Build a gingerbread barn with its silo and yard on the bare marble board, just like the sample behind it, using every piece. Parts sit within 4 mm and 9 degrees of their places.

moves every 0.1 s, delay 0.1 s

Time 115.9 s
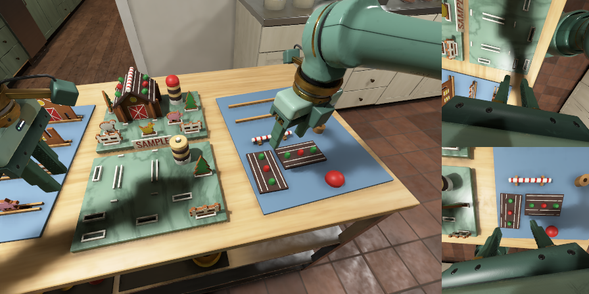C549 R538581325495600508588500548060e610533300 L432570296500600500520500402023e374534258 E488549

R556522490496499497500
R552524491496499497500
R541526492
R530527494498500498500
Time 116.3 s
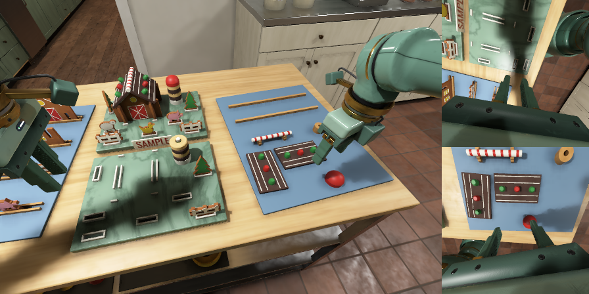C549 R562590321498600502588500548060e625538282 L432570296500600500520500402023e373534258 E488549

R517523497
R508517499
R503509499
hold
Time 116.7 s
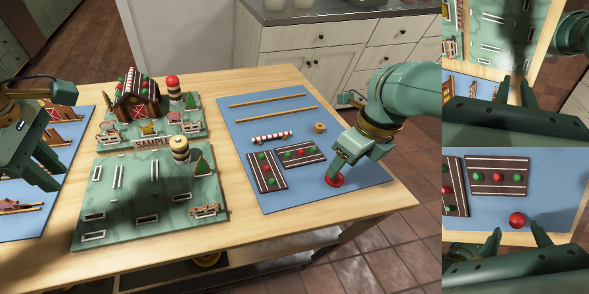C549 R570600319500600500587500548060e629540276 L432570296500600500520500402023e374534258 E488549

hold
hold
R501506500499500500496
R502513500
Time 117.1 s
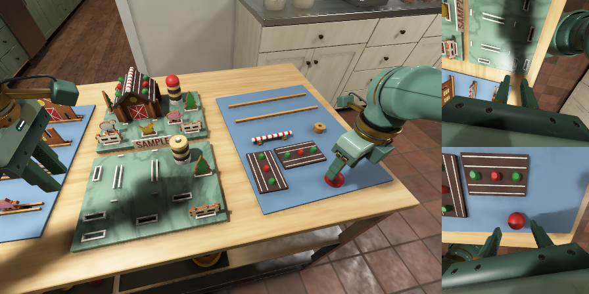C549 R571602319500600500587500548058e629541276 L432570296500600500520500402023e374534258 E488549

R502517500499500500496
R501518500499499500497
R500516499500500500500
R500512499
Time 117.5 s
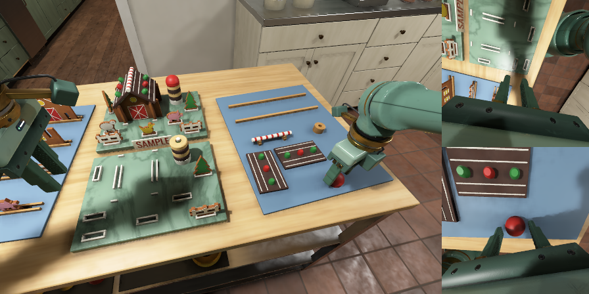C549 R571608319500600498587501549053e628542276 L432570296500600500520500402023e374534258 E488549

R500506499
R500502500
R500500500
R500499500500500500496
